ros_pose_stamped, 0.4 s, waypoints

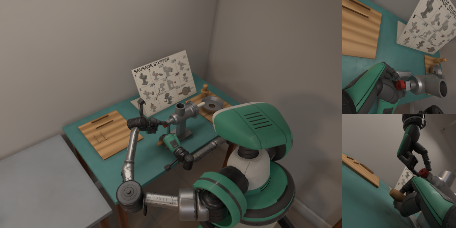R 558 -16 34, 77 -22 -61, 60 -9 79, 0, tips 16 36 122, 17 49 123, 7 45 63, -10 43 56, -22 42 51. L 554 -25 155, -44 -82 -36, -75 11 65, 13, tips 17 -27 124, 15 -66 126, 6 -45 62, -10 -42 56, -22 -42 51. Base. Camera -71 677 1070, 47 -57 -67, -75 -67 4
right_pose: {position: {x: 0.5580, y: -0.0158, z: 0.0343}, orientation: {x: 0.694, y: 0.567, z: 0.254, w: 0.364}}
right_gripper: {position: 0.0000}
right_thumb: {thumb_x: 0.0162, thumb_y: 0.0356, thumb_z: 0.1219}
right_index: {index_x: 0.0171, index_y: 0.0491, index_z: 0.1235}
right_middle: {middle_x: 0.0066, middle_y: 0.0448, middle_z: 0.0628}
right_ring: {ring_x: -0.0104, ring_y: 0.0430, ring_z: 0.0559}
right_little: {little_x: -0.0218, little_y: 0.0417, little_z: 0.0512}
left_pose: {position: {x: 0.5535, y: -0.0253, z: 0.1552}, orientation: {x: 0.660, y: -0.496, z: 0.083, w: 0.558}}
left_gripper: {position: 0.0128}
left_thumb: {thumb_x: 0.0169, thumb_y: -0.0274, thumb_z: 0.1242}
left_index: {index_x: 0.0155, index_y: -0.0656, index_z: 0.1257}
left_middle: {middle_x: 0.0062, middle_y: -0.0449, middle_z: 0.0624}
left_ring: {ring_x: -0.0098, ring_y: -0.0423, ring_z: 0.0558}
left_little: {little_x: -0.0221, little_y: -0.0421, little_z: 0.0506}
base: {forward: 0.0000, left: 0.0000, turn_left: 0.000}

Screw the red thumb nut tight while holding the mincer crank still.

right_pose: {position: {x: 0.5571, y: -0.0155, z: 0.0364}, orientation: {x: 0.693, y: 0.568, z: 0.254, w: 0.364}}
right_gripper: {position: 0.0003}
right_thumb: {thumb_x: 0.0166, thumb_y: 0.0585, thumb_z: 0.1121}
right_index: {index_x: 0.0211, index_y: 0.0310, index_z: 0.1146}
right_middle: {middle_x: 0.0066, middle_y: 0.0448, middle_z: 0.0627}
right_ring: {ring_x: -0.0097, ring_y: 0.0424, ring_z: 0.0561}
right_little: {little_x: -0.0211, little_y: 0.0409, little_z: 0.0521}
left_pose: {position: {x: 0.5526, y: -0.0238, z: 0.1548}, orientation: {x: 0.628, y: -0.572, z: 0.190, w: 0.493}}
left_gripper: {position: 0.0000}
left_thumb: {thumb_x: 0.0207, thumb_y: -0.0648, thumb_z: 0.1078}
left_index: {index_x: 0.0227, index_y: -0.0275, index_z: 0.1065}
left_middle: {middle_x: 0.0061, middle_y: -0.0439, middle_z: 0.0637}
left_ring: {ring_x: -0.0099, ring_y: -0.0422, ring_z: 0.0556}
left_little: {little_x: -0.0214, little_y: -0.0411, little_z: 0.0518}
base: {forward: -0.0002, left: -0.0005, turn_left: 0.000}
